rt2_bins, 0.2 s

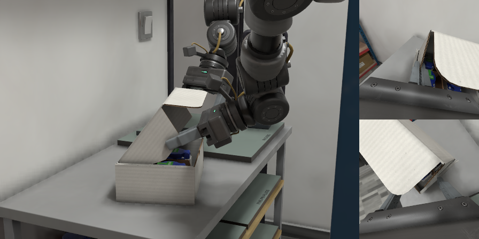R 543 -67 143, 32 42 -85, 79 -61 0, 90. L 594 116 132, 89 -10 -44, -11 -99 2, 2. Base. Camera 573 1090 424, 1 -97 -24, -100 -1 0

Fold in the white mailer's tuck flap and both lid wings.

0 128 117 137 131 131 133 16 128 128 128 128 128 128 255 128 128 128
